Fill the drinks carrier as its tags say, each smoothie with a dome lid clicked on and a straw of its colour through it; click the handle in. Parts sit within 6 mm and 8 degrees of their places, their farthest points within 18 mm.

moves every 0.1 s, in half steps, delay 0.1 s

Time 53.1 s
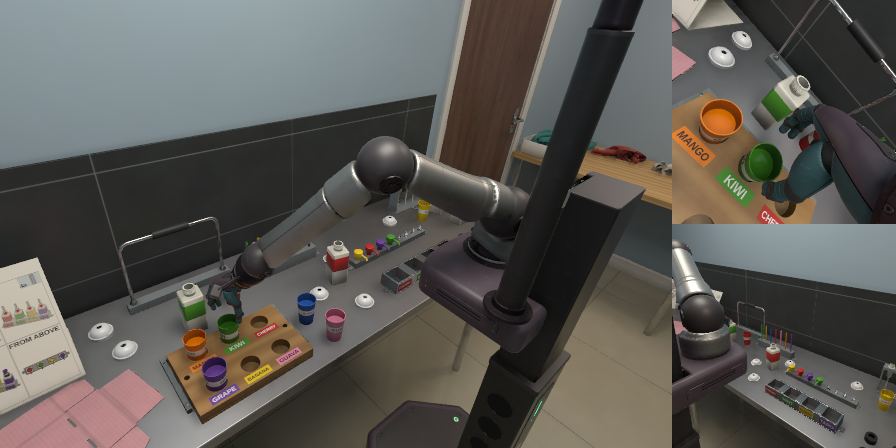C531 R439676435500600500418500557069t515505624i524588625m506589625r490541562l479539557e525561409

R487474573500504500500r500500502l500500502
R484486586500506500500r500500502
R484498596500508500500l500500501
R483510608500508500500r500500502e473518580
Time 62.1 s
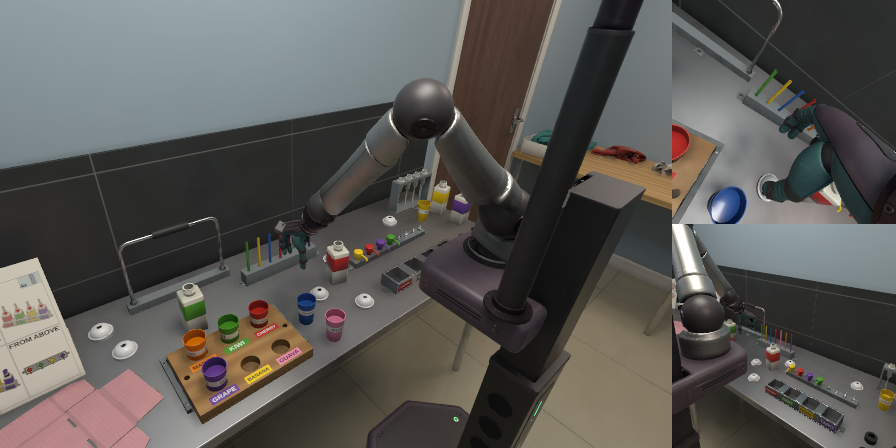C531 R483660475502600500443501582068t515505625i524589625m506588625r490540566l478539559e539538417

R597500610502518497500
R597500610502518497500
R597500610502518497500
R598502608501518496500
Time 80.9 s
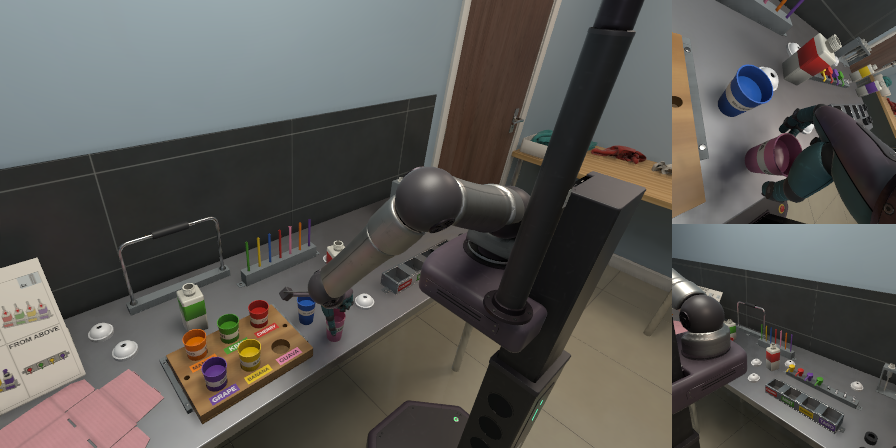C531 R509689442518598499509500600068t515505625i524588626m506588625r490540566l479539560e539565383

Rt500504500i500496500m500495500
Rt500504500i500496500m500495500
Rt500504500i500495500m500495500
Rt500504500i500495500m500495500
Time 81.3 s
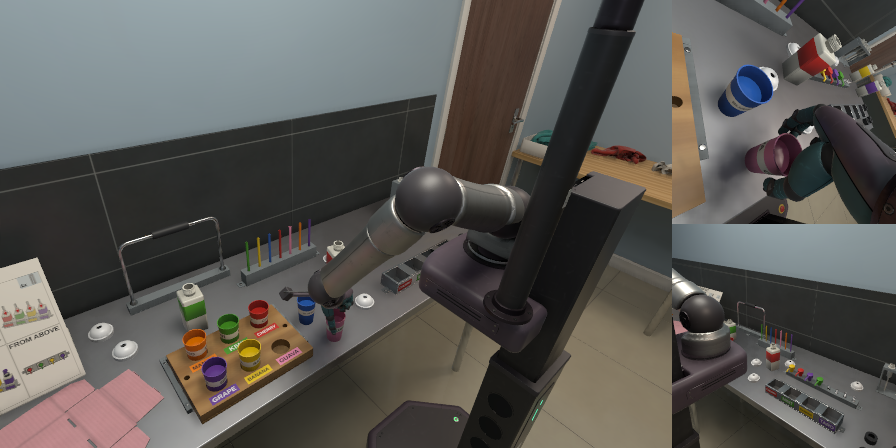C531 R509689442518598499509500600056t515510625i524582626m506581625r490540566l479539560e539565383

Rt500504500i500495500m500495500
Rt500504500i500495500m500495500
Rt500504500i500495500m500495500
Rt500504500i500494500m500499500
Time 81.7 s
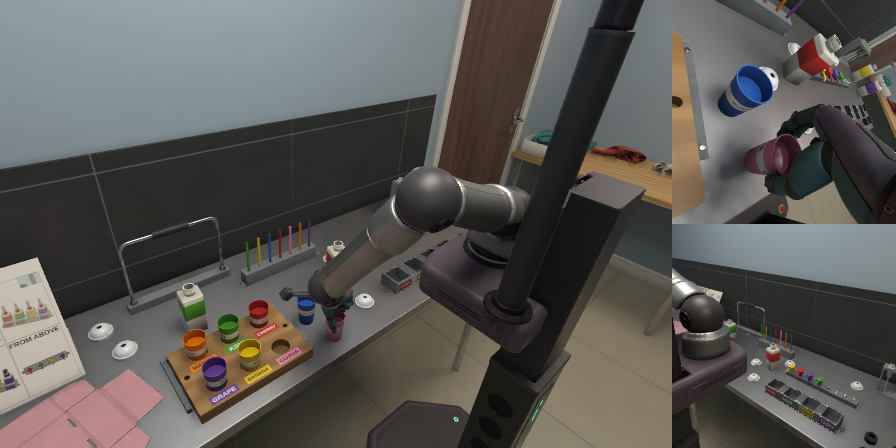C531 R509689442518598499509500600047t515514625i524576626m506576626r490540566l479539560e539565383

Rt500499500i500494500
Rt500504499i499498499m500497499l500500499
Rt500509499i499497499m500495499r500500497l500500498
Ri499498499l501500497
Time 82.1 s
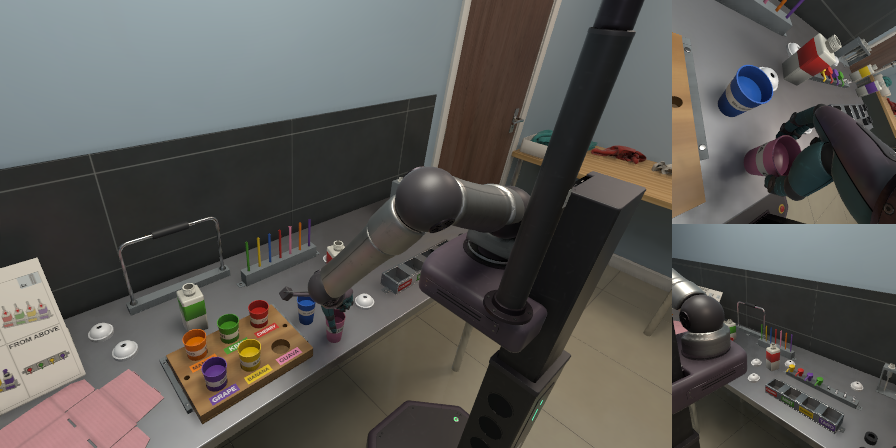C531 R509689442518598499509500600045t515514624i524574625m506575625r490540565l479539559e539565383

R502496501r500500497
R500484500i500496500r500500497l501500497
R497470498r500500497
R485456491500498500500r500500497l500500498
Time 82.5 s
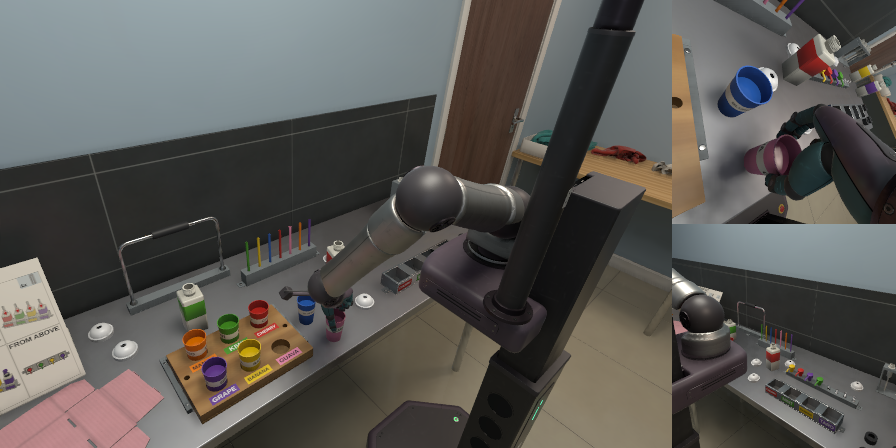C531 R509688442517598499508500600045t515514624i524574626m506575626r490540561l479539555e540564383

R468450483500494500500
R443446469500484500500m500495499r500501498l500501498
R421446459500474500500
R403450448500466500500
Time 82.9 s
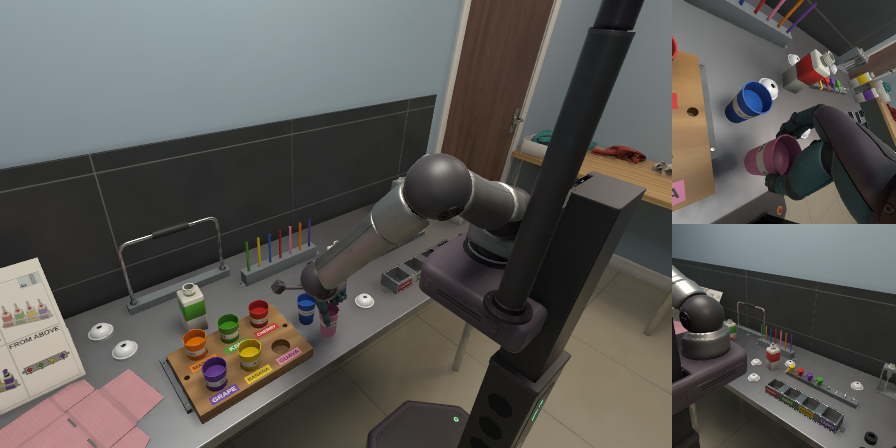C531 R501680438518598500502500600045t515514624i524574626m506575626r491540559l479540553e543559383

R396458445500462500500t501508499r499501499l500501499
R399468445500462500500
R405478450500466500500
R420492456499476502500r500501499
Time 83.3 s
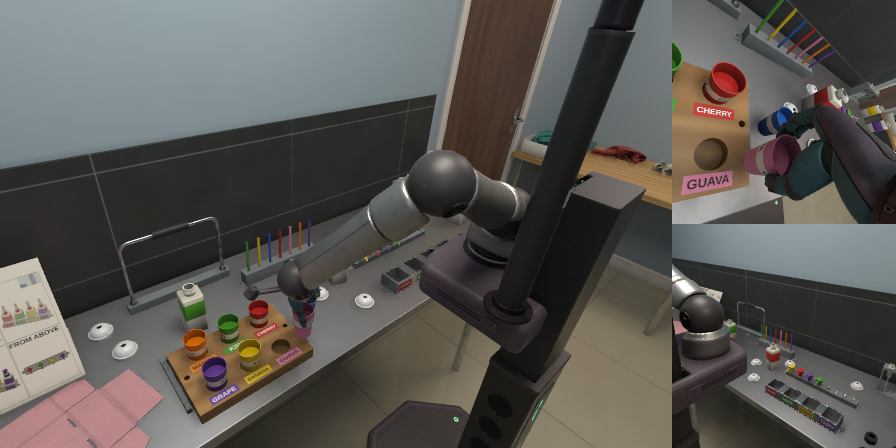C531 R484674429518598504481499598045t516514624i524574626m506574626r490541558l478541553e543559383

R436504466499484502500
R457518477
R475524486
R489520494
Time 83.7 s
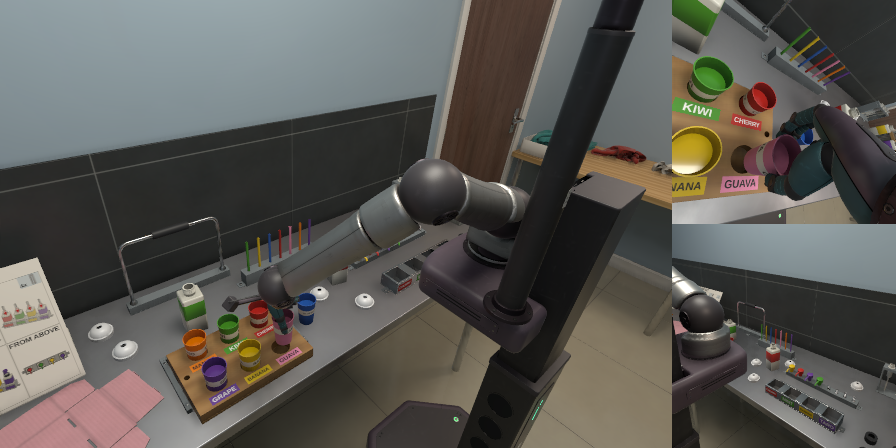C531 R475676425517598505474500597045t516514624i524574626m506574626r490542557l478541552e540564383

hold
hold
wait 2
R502508504
R501518506
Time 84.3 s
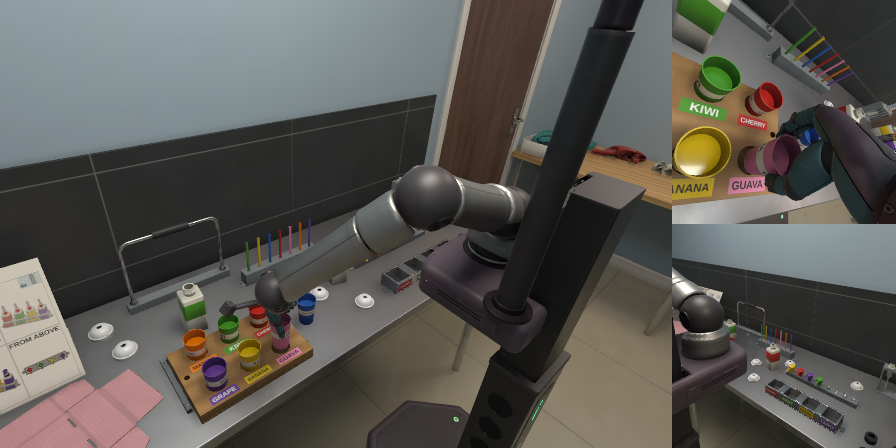C531 R474677424517598505474500597045t516514624i524574626m506574626r490542557l478541552e539565383

R501526506
R500530503
R502532501
R502532501
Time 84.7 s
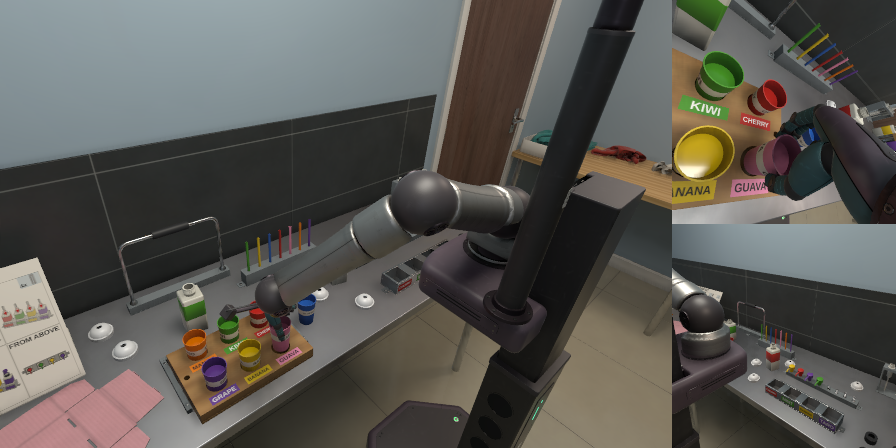C531 R474682425517598505474500597045t516514624i524574626m506574626r490542557l478541552e537569383

R502530501
R502524501
R502516501
hold
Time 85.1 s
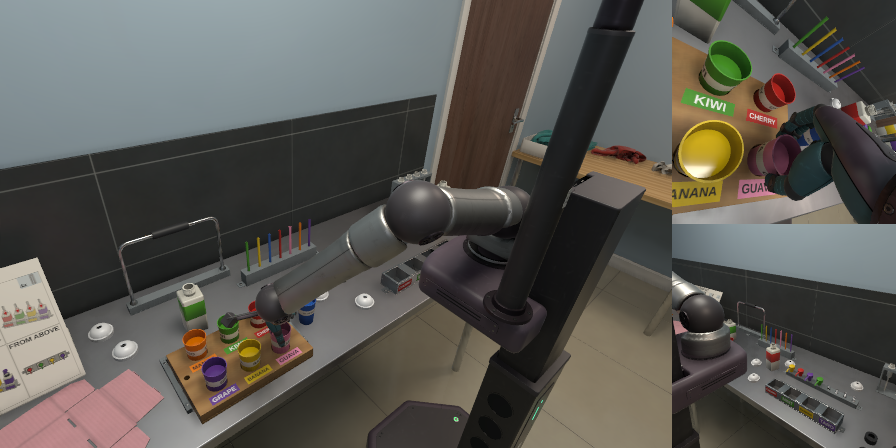C531 R474687425517598505474500597045t516514624i524574626m506574626r490542557l478541552e536572383

hold
hold
Rt499506499i499497499m500497499
R502496501t500502500i500499500m500499500
R502494501t500499500i500501500m500501500
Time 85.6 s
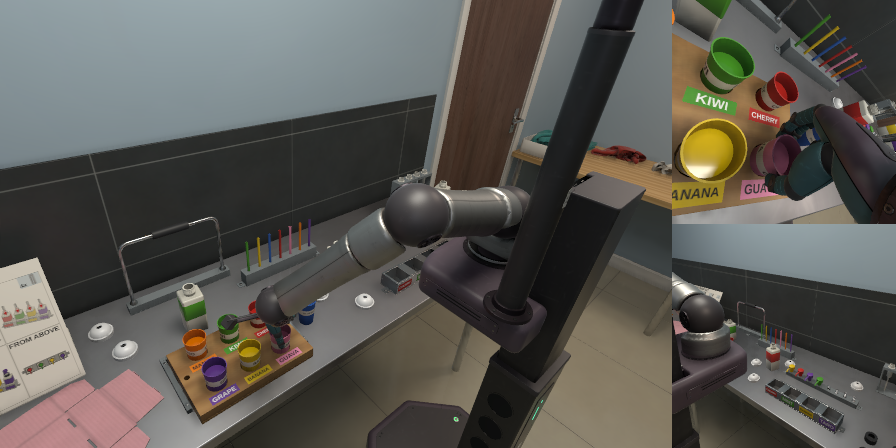C531 R474687425517598505474500597045t515514624i524574626m506575626r490542557l478541552e536572383

R502490501t500497500i500504500m500503500
R503476502t500495500i500505500m500505500
R503460502t500488500i500514500m500514500r500499504l500500502
R507446508t500491500m500511500l500499503
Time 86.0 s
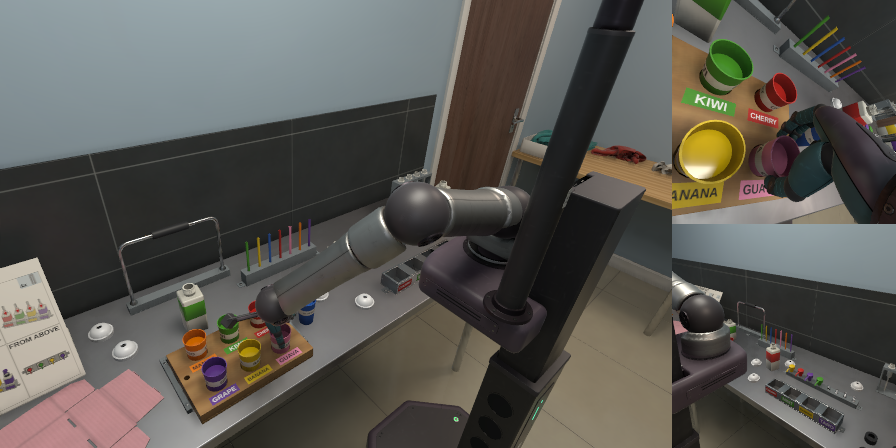C531 R474685425517598505474500597054t516510624i524579626m507579626r490542557l478541552e537570383

R509438517t500497500i500507500
R515440529r500500502
R518446542500498500500r500500502l500500502
R524458557499494502500r500500502
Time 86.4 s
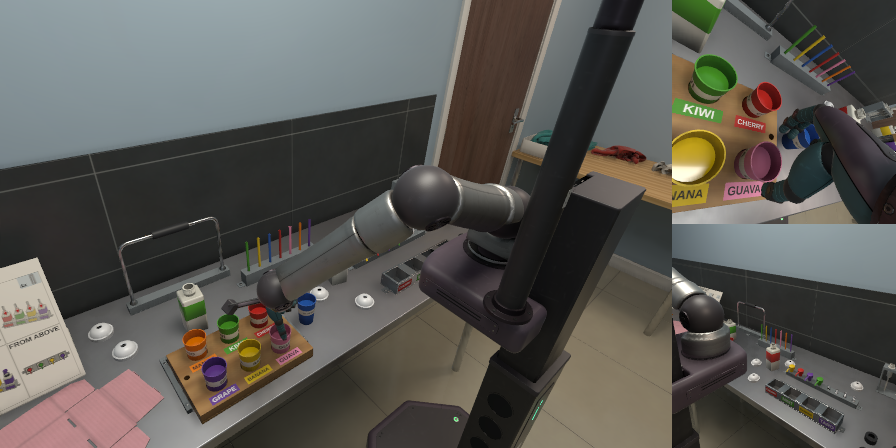C531 R475676428517598505474500597069t516504624i524589626m507588626r490541562l478540555e539562385

R529468570499488504500r500500502
R537480586498480506500r500500502l501500502
R543490601495472509500r500500502
R548500615494466511500r500500502
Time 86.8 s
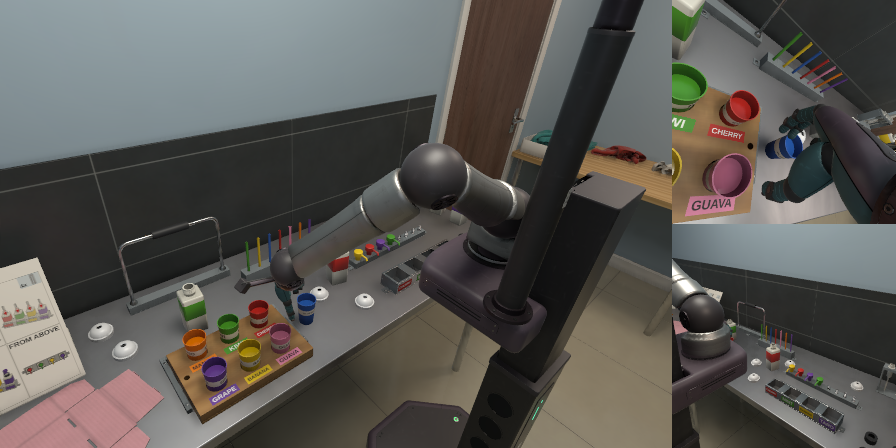C531 R480671440514599505467500594069t515504624i524588626m507589626r490541564l478540558e541555388

R552510623493462512500l500500501
R553518624493460512500l500499501
R553526624493460512500
R549532613494462511500
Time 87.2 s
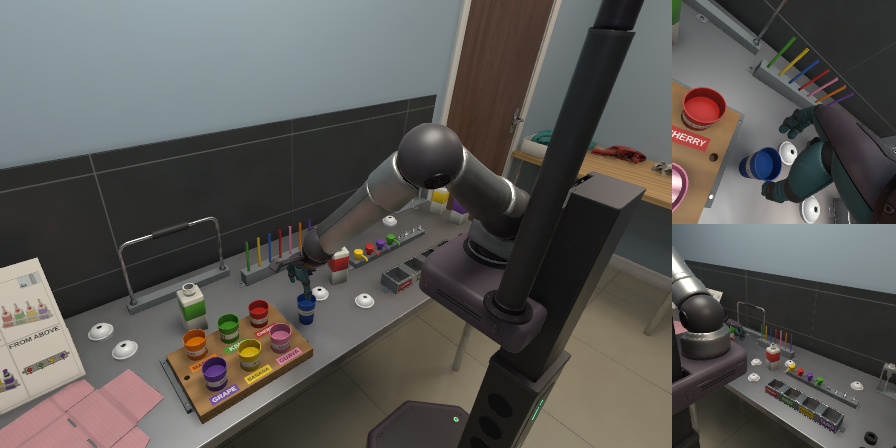C531 R488673459507600503448501585069t515504624i524588626m507589626r490541566l478539559e537552397

R545538603494466511500
R538544588495472509500e438552558
R534550574495478506500e440564552
R528556559496486505500
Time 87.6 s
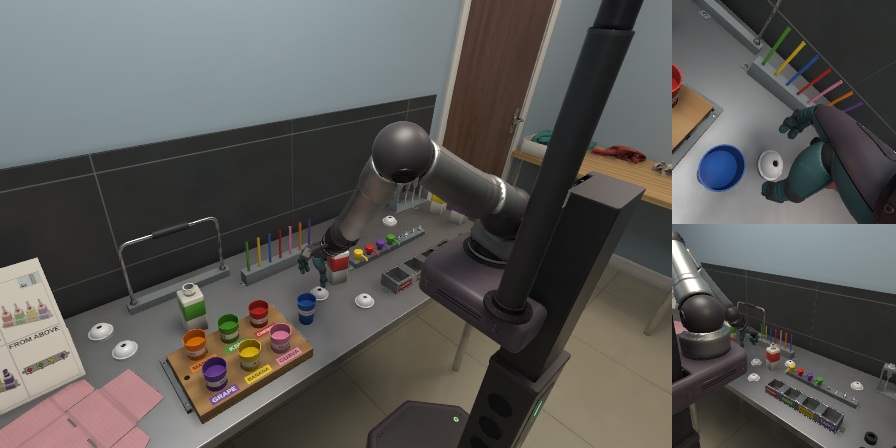C531 R494680476502600501433500574069t515504624i524588626m507589626r490541566l478539560e527559407

R521560544
R514554528
R508546516
R505530506
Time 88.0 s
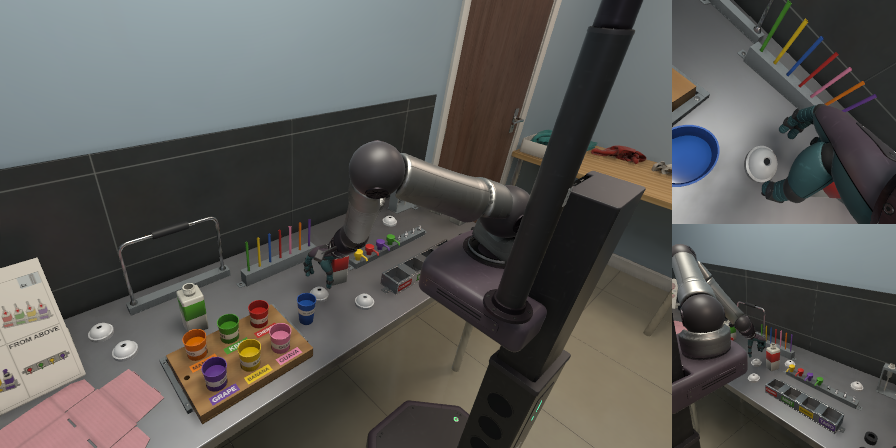C531 R497689483500600500429500571069t515504624i524588626m507589626r490541566l478539560e521570411

hold
hold
hold
hold
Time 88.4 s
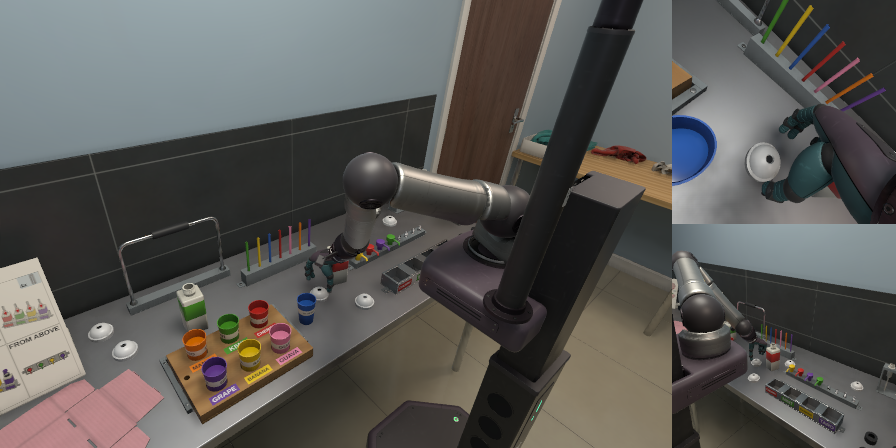C531 R497692484500600500429500571069t515504624i524588626m507589626r490541566l478539560e520572411

Ri499501500m500499499
Rt499496500i497505500m499488496
Rt500490500i495511499m498465480
Rt500486499i493514498m499460463
Rt500488499i494512498m501471459
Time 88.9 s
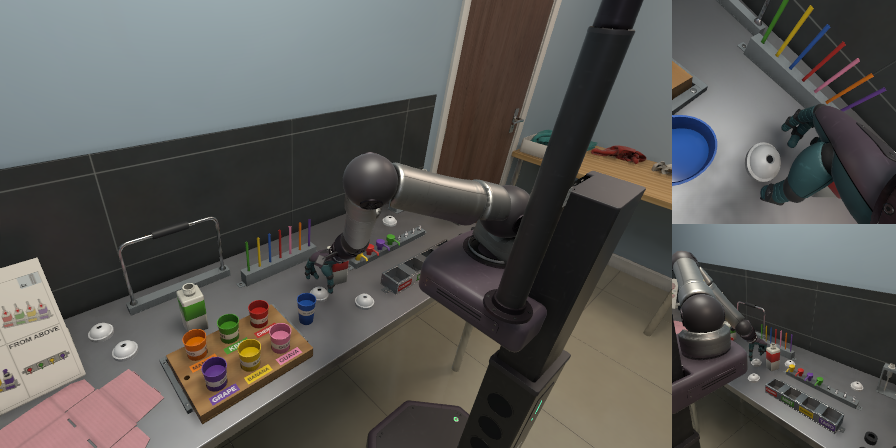C531 R497692484500600500429500571067t515495624i519599625m505554605r490541566l478539560e520572411

hold
hold
Rm500500494
hold
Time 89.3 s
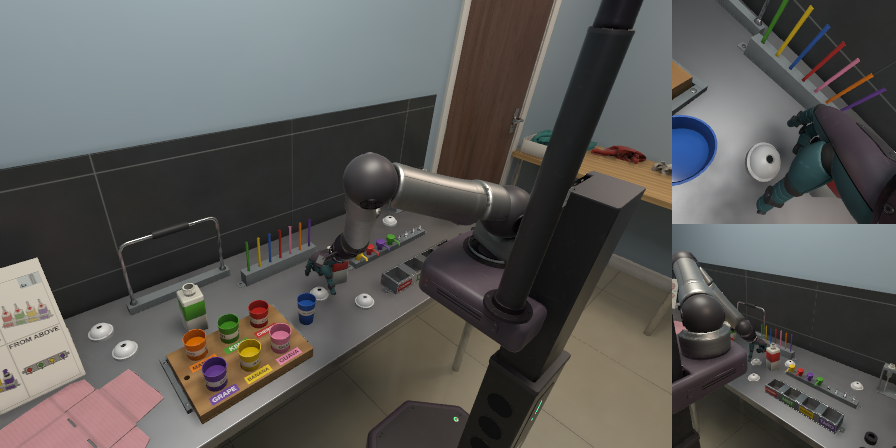C531 R497692484500600500429500571071t515488623i515606624m506543577r490541566l478539560e520572411

R503506500t500515502i500488502
R503522500
R501536498i500486501
R500546500t500505500i500495500
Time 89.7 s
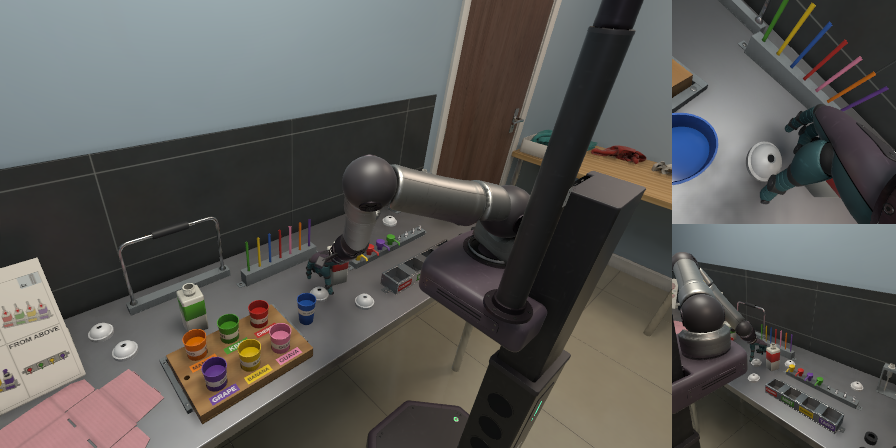C531 R498695483500600500429500571051t515502626i515593626m506544575r490541566l478539560e519575411

R500544500i500496500
R503538500i499500500e493548490
R503526500t500498500i500493500m500500498r500500499l500500499
Rt500501500i500499500m500500499r500499500l501500500
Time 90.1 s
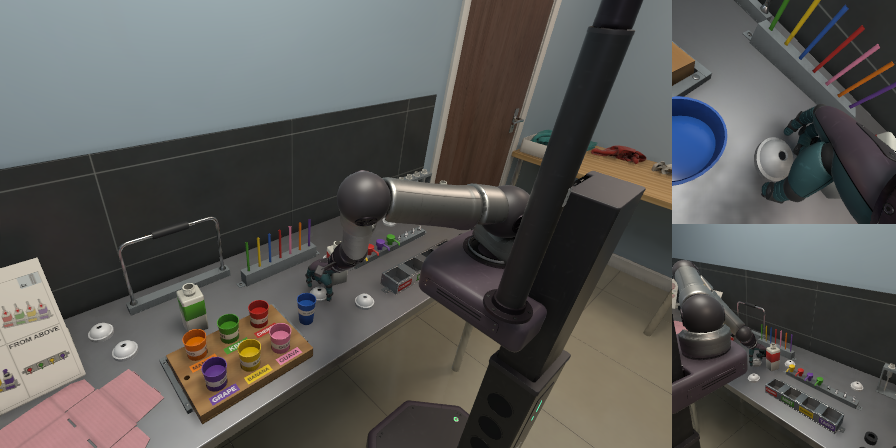C531 R497702483500600500429500571048t515503625i515589626m506544574r490541566l478539559e518582410

Rt500503500i500498500
Rt500502500i500502500r500500501l500500501
Ri500498500l500501500
Rt500504500i500493500m501500497r500500498l500501498
R503500500t500501500i500499500m501500500r500500499l501500500
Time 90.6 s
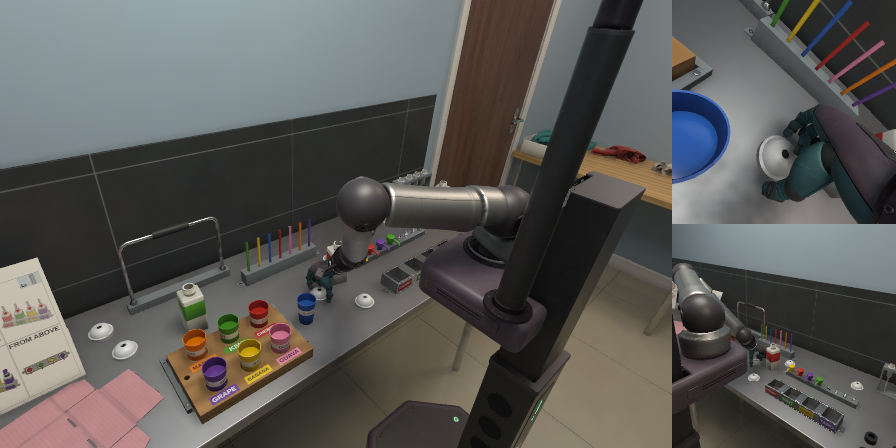C531 R497702483500600500429500571045t515505625i515586626m506544574r490540566l479539559e518583410

Rt500501500i500497500m500500501r500500501l500500501
Rt500502500i500496500r500500501
Ri500496500
Ri500496500
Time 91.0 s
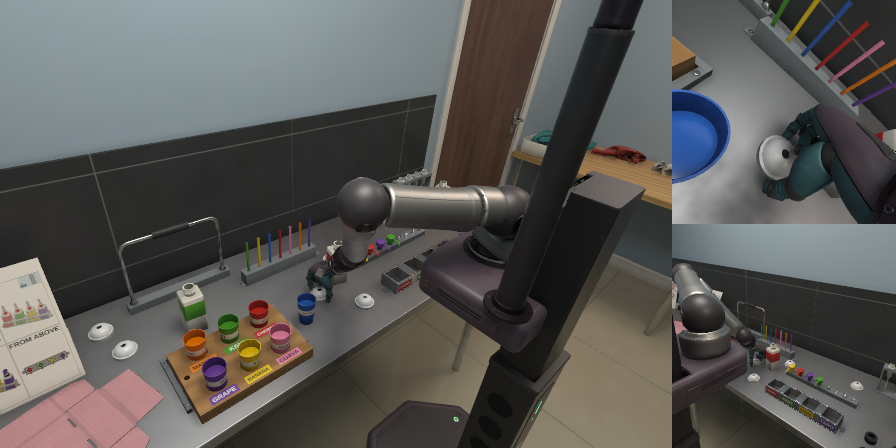C531 R497702483500600500429500571039t515508625i515581626m506544574r490540566l479539560e518584410

Rt500503500i500495500
hold
Rt500499500i500499500
Rt501504499i501495499m500500498r500500498l500500498
Rm500500497r500500497
R503496500t500506500i500494500m500500497r500500497l501500497
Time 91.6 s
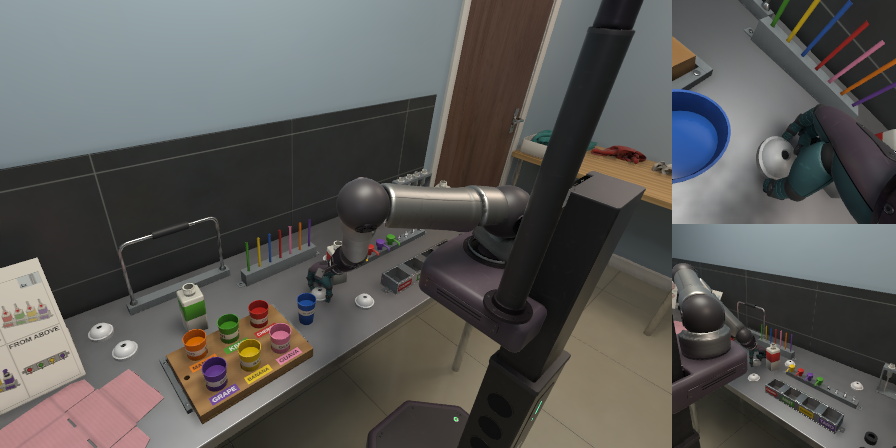C531 R497702483500600500429500571037t515509624i515579625m506544573r490540565l478539559e518584410

R502482501t500507500i500494500m500500497r500500497
R500464500i500493500m500500497r500500497l501500498
R496440495m500500497l500500498
R490424487
